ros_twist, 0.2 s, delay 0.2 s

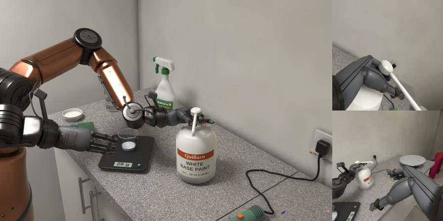R 291 315 1137, -41 73 -55, 87 50 1, 81, tips 13 -11 103, 18 88 105, 3 89 105, -11 90 102. L 311 650 1091, 98 21 5, 21 -98 8, 28, tips 11 8 104, 17 -31 95, 4 -33 92, -11 -87 102. Camera 962 20 1575, -71 54 -45, 60 80 1

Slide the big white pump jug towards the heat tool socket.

right_twist: {linear: {x: 0.000, y: 0.000, z: 0.000}, angular: {x: 0.00, y: 0.00, z: 0.00}}
right_gripper: {position: 0.081}
right_thumb: {thumb_x: 0.000, thumb_y: 0.000, thumb_z: 0.000}
right_index: {index_x: 0.000, index_y: 0.000, index_z: 0.000}
right_middle: {middle_x: 0.000, middle_y: 0.000, middle_z: 0.000}
right_ring: {ring_x: 0.000, ring_y: 0.000, ring_z: 0.000}
left_twist: {linear: {x: 0.009, y: 0.017, z: 0.006}, angular: {x: -0.01, y: -0.03, z: 0.00}}
left_gripper: {position: 0.027}
left_thumb: {thumb_x: 0.000, thumb_y: 0.000, thumb_z: 0.000}
left_index: {index_x: 0.000, index_y: 0.000, index_z: 0.000}
left_middle: {middle_x: 0.000, middle_y: 0.000, middle_z: 0.000}
left_ring: {ring_x: 0.000, ring_y: 0.000, ring_z: 0.000}
